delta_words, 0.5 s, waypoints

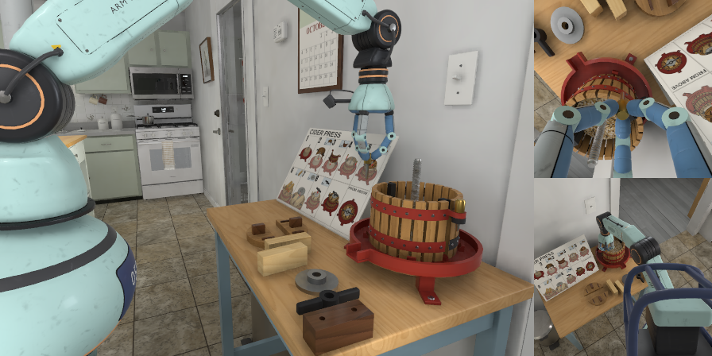R 225 110 700, -1 100 0, 62 1 78, 11, tips 0 -14 146, 11 7 146, -11 6 145. Base. Camera 351, 0 22 97, 100 2 0

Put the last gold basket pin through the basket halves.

R right 46 down 8 away 37 tipaway 0 close 11t500509495i489492494m511494494 B500500500
